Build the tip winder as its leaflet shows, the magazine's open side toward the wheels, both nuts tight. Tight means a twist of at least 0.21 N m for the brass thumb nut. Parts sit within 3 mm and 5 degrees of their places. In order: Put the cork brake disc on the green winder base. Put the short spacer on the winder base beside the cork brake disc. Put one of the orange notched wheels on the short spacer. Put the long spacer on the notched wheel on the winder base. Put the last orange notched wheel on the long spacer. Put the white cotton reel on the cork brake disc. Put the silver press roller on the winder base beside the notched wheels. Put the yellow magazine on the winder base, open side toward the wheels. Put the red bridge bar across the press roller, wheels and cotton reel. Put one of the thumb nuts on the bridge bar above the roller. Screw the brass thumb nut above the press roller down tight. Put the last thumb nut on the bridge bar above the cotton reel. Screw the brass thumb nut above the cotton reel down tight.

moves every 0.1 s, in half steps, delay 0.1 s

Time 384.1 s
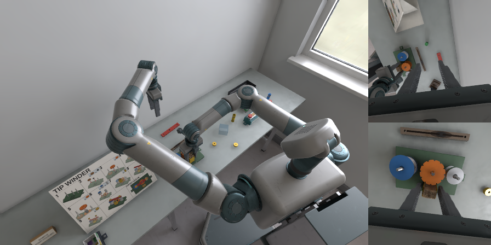C551 R505762394500600499578500563048e577678436 L457697428500600500445500584050e449631342

R507392504 L533588560500488500500
R522382522 L539606573500486500500
R542390544e550430526 L544616577502486501500
R565418571 L544622580502486501500
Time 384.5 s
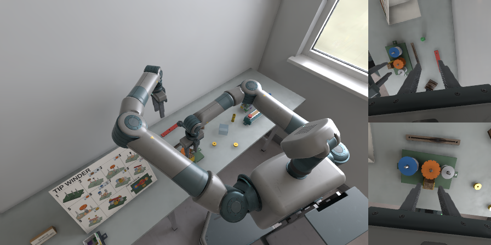C551 R506747395500600500578501563048e578669437 L461710437500600499440501580050e451635351

R583450593 L546624581502486501500
R595474604 L544626580502486501500
R601486610 L541628574502486501500
R602490613 L532636557502488501500e530572577
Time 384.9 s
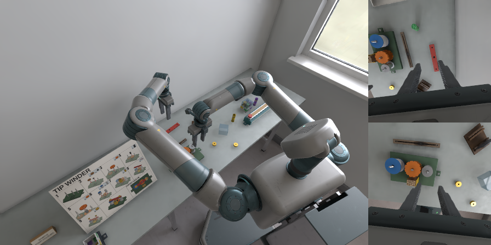C551 R517738409499600499578501563048e592663444 L468729449500600499435501576050e455644365

R602490613 L523642541
R602492613 L515644522
R603492611 L509638512
R602492613 L504620505
